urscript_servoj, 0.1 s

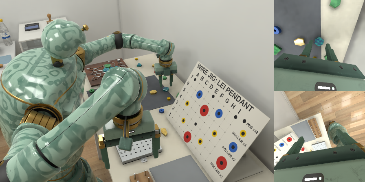R joints 167 68 -117 101 -129 156 -137, 419 -399 314, 0 1 -100, -97 -26 -1, 110. L joints 94 60 -78 97 121 -112 -11, 548 352 38, 1 -1 -100, 99 12 1, 44. Torso joints 191. Base. Camera 473 -843 812, -6 83 -56, 100 3 -5
servoj([2.9217, 1.1874, -2.0438, 1.7638, -2.2441, 2.7185, -2.3990]) # right
rq_move(0) # right
servoj([1.6484, 1.0486, -1.3672, 1.6849, 2.1121, -1.9535, -0.1871]) # left
rq_move(154) # left
set_torso([0.191])
set_base([0.000, 0.000, 0.0000])

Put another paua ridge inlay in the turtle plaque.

servoj([1.6247, 1.0479, -1.3651, 1.6854, 2.0860, -1.9282, -0.2023]) # left
